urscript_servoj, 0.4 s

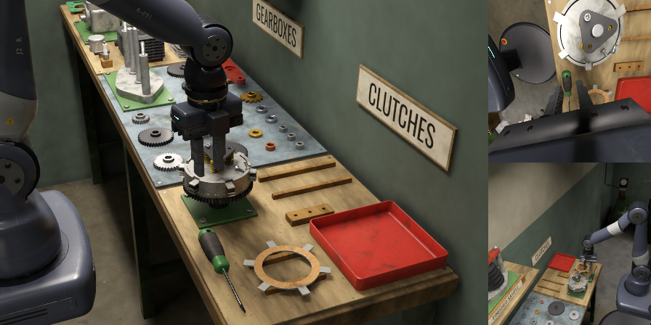R joints -2 18 109 -1 54 -98, 393 11 154, -1 -1 -100, 98 19 -1, 27. Torso joints 478. Base. Camera 83 -880 715, 33 79 -51, 92 -39 0
servoj([-0.0375, 0.3091, 1.8999, -0.0113, 0.9382, -1.7175])
rq_move(191)
set_torso([0.478])
set_base([0.000, 0.000, 0.0000])

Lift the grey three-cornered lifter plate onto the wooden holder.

servoj([-0.2324, 0.3875, 1.7106, -0.0016, 1.0519, -1.8782])
set_base([0.000, 0.000, -0.0001])
